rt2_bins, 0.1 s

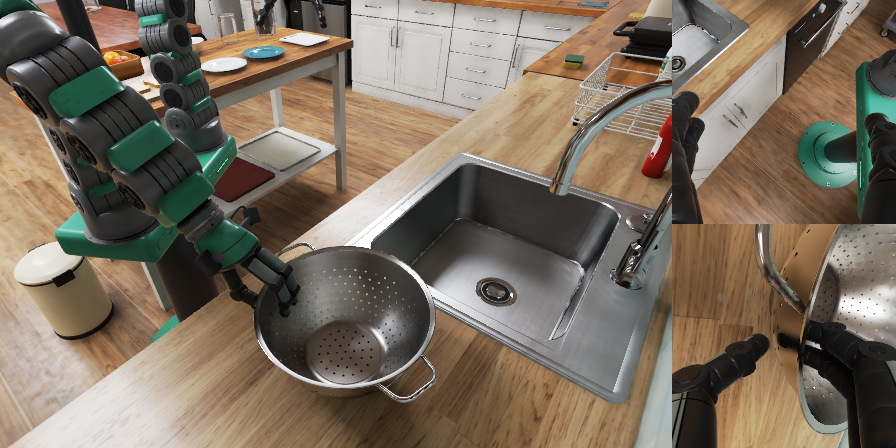R 547 -536 999, 58 -11 -81, 79 -15 59, 21, tips 0 -21 145, 12 18 146, -12 17 146. L 427 120 1248, 7 -71 -70, -100 -10 0, 126, tips 0 75 145, 12 -74 147, -12 -74 147. Camera 711 -910 1451, -15 78 -61, 99 16 -3

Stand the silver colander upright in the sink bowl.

0 129 129 126 128 128 128 215 128 128 128 128 128 128 128 128 128 128 128 128 128 128 128 0 128 128 128 128 128 128 128 128 128
